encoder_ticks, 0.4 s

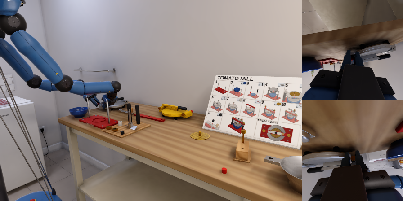R joints 9 26 60 44 -90 83, 591 -135 40, 5 70 -71, -100 7 -1, 20. L joints -7 22 64 48 -71 75, 602 -10 40, 18 -73 -66, 94 -7 34, 15. Torso joints 767. Base. Camera -222 -1416 403, 69 69 -22, 70 -71 -5
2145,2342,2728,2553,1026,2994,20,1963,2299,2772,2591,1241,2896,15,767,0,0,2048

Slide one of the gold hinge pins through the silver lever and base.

2153,2348,2716,2557,1020,2989,25,1963,2299,2771,2591,1241,2897,0,767,0,0,2048
